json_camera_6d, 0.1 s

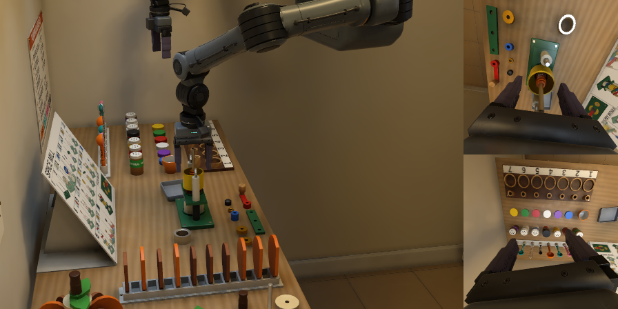R -240 -352 2123, -1 92 40, 41 37 -83, 94. L -106 31 1718, -1 92 40, -98 6 -18, 72. Base. Camera 868, 1 -92 -40
{"right": {"position": [-0.240, -0.352, 2.123], "rotation": [0.910, -0.157, 0.384, 0.414, 0.366, -0.833], "gripper": 0.094}, "left": {"position": [-0.106, 0.031, 1.718], "rotation": [0.189, 0.395, -0.899, -0.982, 0.065, -0.177], "gripper": 0.072}, "base": [0.000, 0.000, 0.000]}

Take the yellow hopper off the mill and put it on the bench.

{"right": {"position": [-0.240, -0.353, 2.123], "rotation": [0.910, -0.157, 0.384, 0.415, 0.366, -0.833], "gripper": 0.094}, "left": {"position": [-0.105, 0.044, 1.723], "rotation": [0.188, 0.395, -0.899, -0.982, 0.062, -0.178], "gripper": 0.072}, "base": [0.000, 0.000, 0.000]}
